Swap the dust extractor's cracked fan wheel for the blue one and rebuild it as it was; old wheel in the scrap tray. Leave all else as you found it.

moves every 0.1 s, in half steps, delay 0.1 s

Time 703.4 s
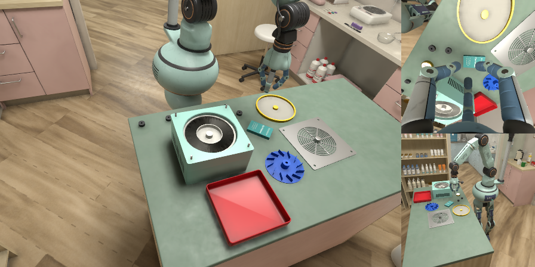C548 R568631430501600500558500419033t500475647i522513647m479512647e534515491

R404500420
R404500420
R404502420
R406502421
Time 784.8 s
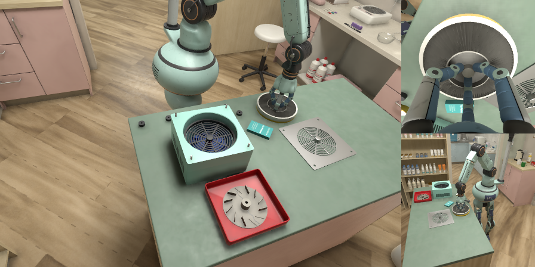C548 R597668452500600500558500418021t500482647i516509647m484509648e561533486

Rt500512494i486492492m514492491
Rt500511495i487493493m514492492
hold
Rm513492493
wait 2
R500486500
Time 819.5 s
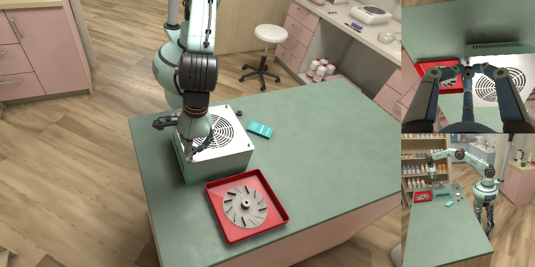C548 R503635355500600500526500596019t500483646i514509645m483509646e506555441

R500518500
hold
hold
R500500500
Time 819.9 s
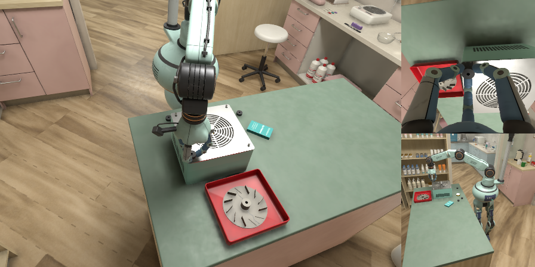C548 R503638356500600500526500596019t500484646i514509646m483509646e506556440

hold
R500504500
R500508500500508500500
R500508500500546500500
R501502501500588500500
R501502501500608500500
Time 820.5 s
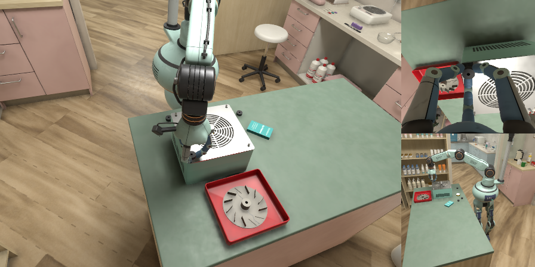C548 R503639356500600500556500583019t500484645i515509646m484510646e506556440

R501504501500612500500
R501502501500614500500
R501502501500612500500
R501504501500614500500
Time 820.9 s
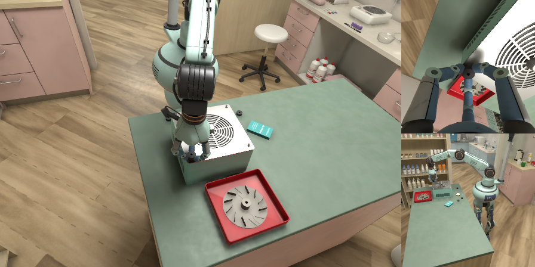C548 R503639356500600500597500524019t500484645i515509646m484510646e506556441

R501502501500612500500
R501502501500612500500
R504504502500610500500
R504502502500610500500
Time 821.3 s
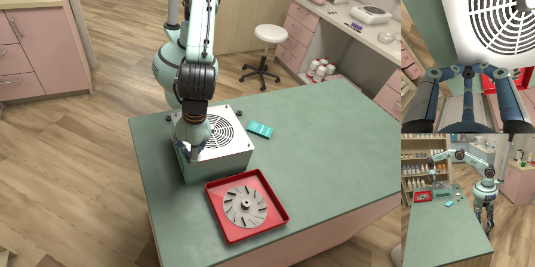C548 R504639356500600500577500437019t500484645i514509646m484510646e507555441

R503502500500614500500
R503502500500612500500
R503502500500610500500
R503502500500614500500
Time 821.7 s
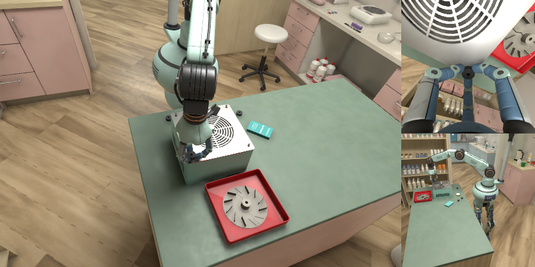C548 R504639356500600500504500400019t500484645i514509646m483510646e507555441

R503502500500612500500
R501502499500612500500
R501502499499612499500
R501502499499612499500
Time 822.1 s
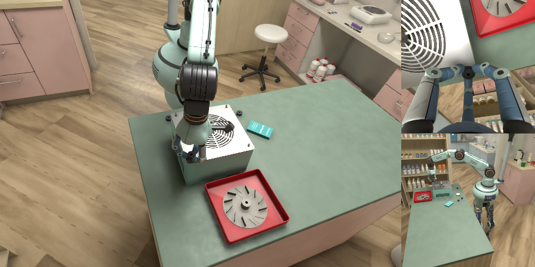C548 R504639356500600500429500430019t500484645i514509646m483510646e507556441

R501502499500612500500
R500502497500612500500
R500502497500612500500
R500502497500612500500
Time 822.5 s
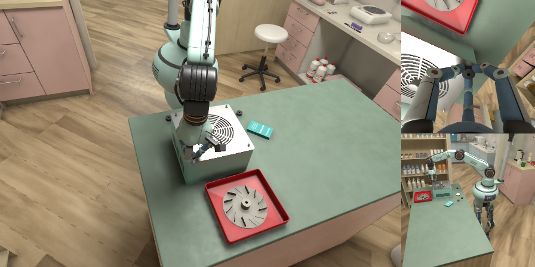C548 R504640356500600500400500495019t500484645i515509646m484510646e507557440

R499502499500612500500t499509496i485494492m516490491
R499502499499612501500
R500502500499612501500t499507497i488495495m512492494
R500502500499614499500t500503499i496498498m504497498
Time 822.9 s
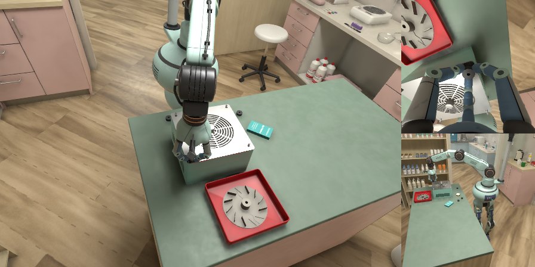C548 R504640355499600500429499571019t500484645i515509646m484510646e507557440

R500502500499596499500t500499500i501500500m499501500
R501500501500518500500t500497500i502502500m497502500
R503498503500436500500t500496500i503502500m496502500
R503498503500396500500i502502500
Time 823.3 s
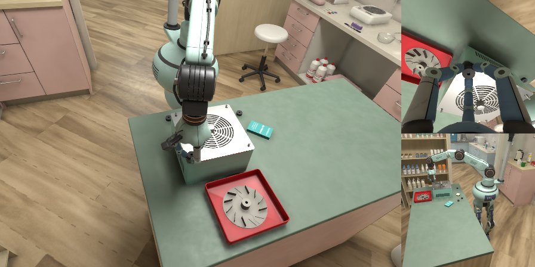C548 R504640356500600500452500587025t500481646i517511646m482512646e506556440

R500498503500386500500m499500500
R499500501500388500500
R499500499500388500500
R499500499500390500500t500499500i501500500
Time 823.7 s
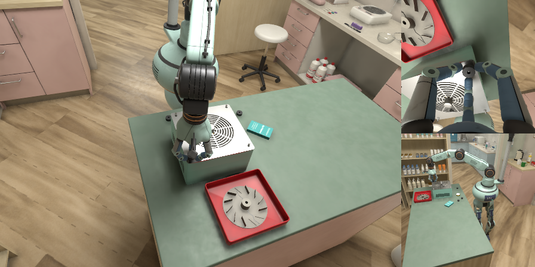C548 R504639356500600500405500532028t500479646i519512646m480512646e506556441

R500502500500390500500t500498500m499500500
R500500500500386500500t500497501i502501501m499500501
R500500500501388501500
R500500500501390501500m499500501
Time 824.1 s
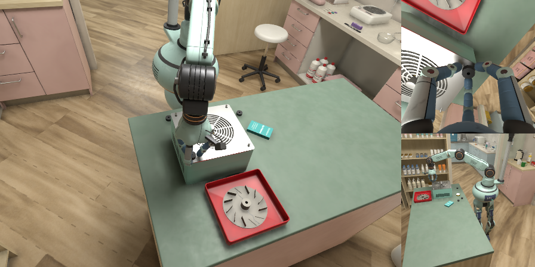C548 R504639356500600500413500451031t500477646i520512647m480512646e507556441

R500500500500388500500t500499500i501500500
R500500500500388500500
R500500500500388500500
R500500500501388499500
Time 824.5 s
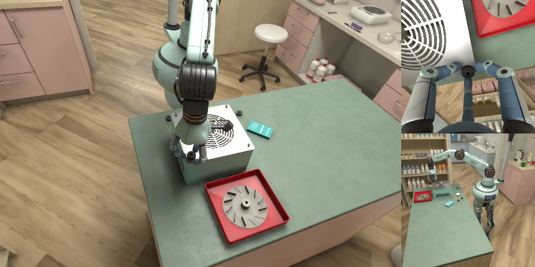C548 R504639356500600500478500403032t500476646i521512647m479512647e507556441

R500500500503390500500
R500500500501390501500
R500500500500390500500
R500500500500390500500
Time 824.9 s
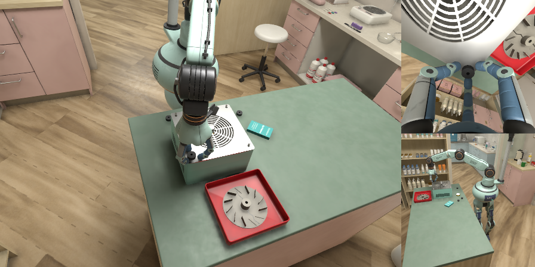C548 R504639356500600500557500418033t500476646i521512647m479512647e507556440

R500500500500388500500
R500500500500386500500
R500500500500388500500
R500500500500390500500
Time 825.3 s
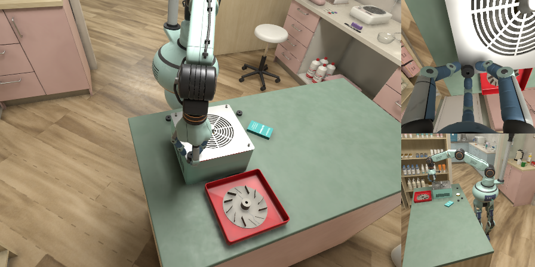C548 R504639356500600500599500486033t500476646i521512647m479512647e506556441

R500500500500388500500
R500500500501386501500
R500500500501390501500t500505500i495497500m505497500
R500500500500390500500
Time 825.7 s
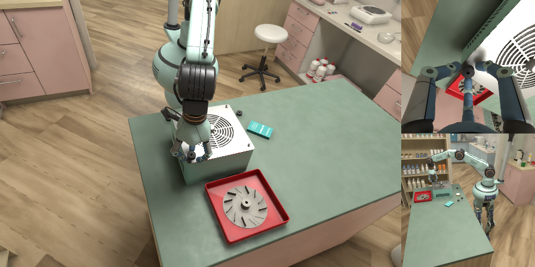C548 R504639356500600500577500564032t500476646i521512647m479512647e507556440

R500500500500394500500
R500500500500434500500t500505500i495497500m505497500
R503500500500478500500t500500499i495497500m505497500
R500500500500496500500t500501499i498499499m502499499
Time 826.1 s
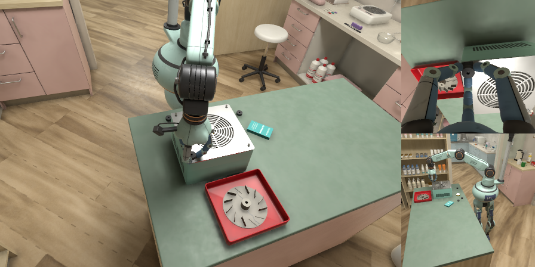C548 R504639356500600500527500596022t500481647i517510647m484509647e507556441

Rt500506497i492495495m508496495
Rt500512495i486492491m513493492
R500500500500508500500t500514494i483490490m517491490
R500500500500546500500m516492491
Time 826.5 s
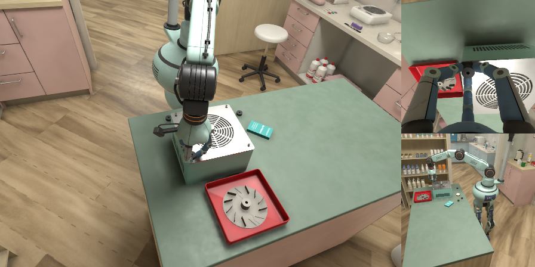C548 R504640356500600500527500596020t500482646i516509646m485508646e507556441

R500498500500588500500
R500498500500608500500
R500500500500610500500
R501498501499612499500
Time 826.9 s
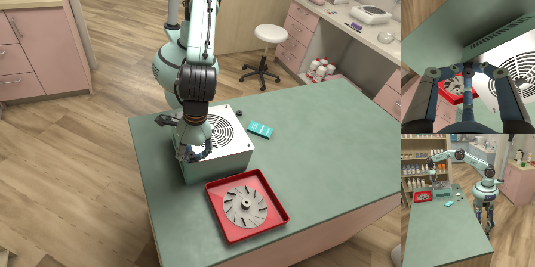C548 R504640356500600500579500562019t500482646i516509646m485508646e507556440

R501498501499612499500
R501500501500612500500
R501500501500612500500
R501498501500612500500
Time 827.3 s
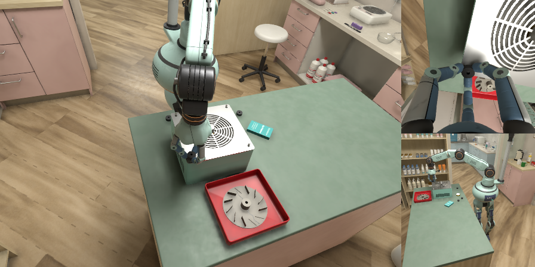C548 R504640356500600500596500472019t500482646i516508646m485508646e506556441

R501498501500612500500
R501500501500610500500
R501498501500612500500
R501498501500612500500
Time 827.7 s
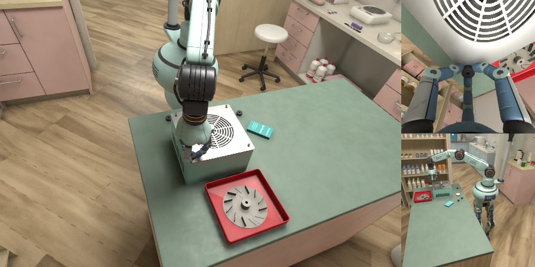C548 R503640356500600500553500415019t500482646i515508646m485508646e507556441

R503500500500612500500
R503498500499614499500
R503498500499614499500
R501500499500612500500
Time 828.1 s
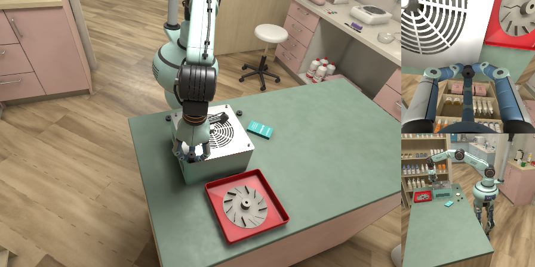C548 R503640356500600500473500404019t500482646i515509646m485508646e506556440

R501498499500610500500
R501498499499612501500
R501498499499614501500
R501498499499612501500
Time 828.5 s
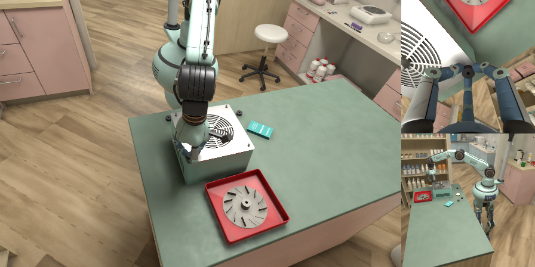C548 R504640356500600500411500455019t500482646i515509646m485508646e507556440

R500500500499612499500
R500498500499612499500
R500498500500610500500
R501500499500612500500
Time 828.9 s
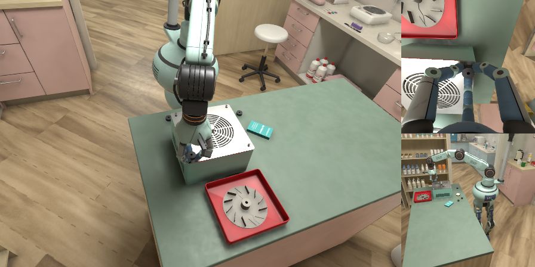C548 R504640356500600500407500536019t500482646i515509646m485509646e506556440

R500498500500612500500t500509496i487493493m512493494
R500498500500614500500t500503499i495497498m504497498
R500500500500600500500t500499500i501500500m499500500
R500500500500520500500t500497500i503501500m497502500
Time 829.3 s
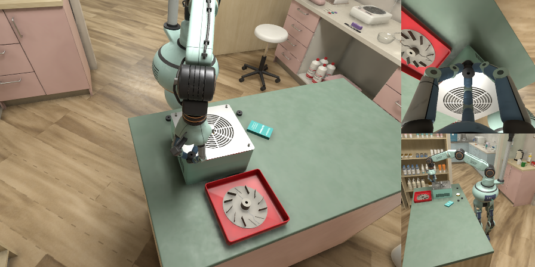C548 R504640356500600500463500593021t500482646i516509647m485509646e506556440

R500500500501434501500t500495500i504502500m496502500
R500500500501396501500
R500500500500388500500t500498500
R500500500500388500500t500499500i502501500m498501500
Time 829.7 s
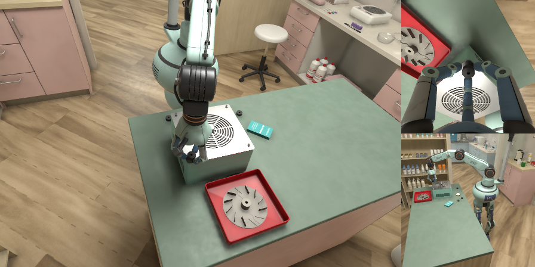C548 R504640356500600500427500568029t500477646i520511647m481511646e507556440

R500500500500388500500i501501500m498501500
R500500500500388500500t500499500
R500500500500390500500
R500500500501390499500
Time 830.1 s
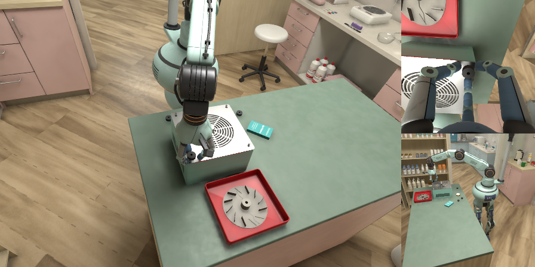C548 R504640356500600500400500491032t500476646i521512647m479512647e507556441

R500500500501386499500
R500500500500388500500
R500500500500390500500
R501500501500388500500
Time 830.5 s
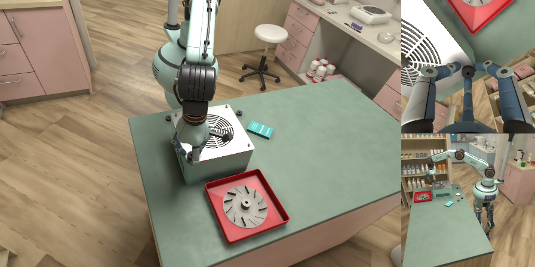C548 R504639356500600500440500420032t500476646i521512647m479512647e507556441

R500500500500388500500
R500500500501390501500
R500502500501388501500
R500500500500388500500
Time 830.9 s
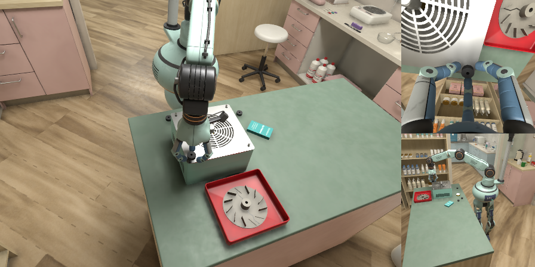C548 R504640356500600500528500404032t500476646i521512647m479512647e507556440

R500500500500388500500
R500500500500390500500
R500500500501390501500
R500500500501386501500
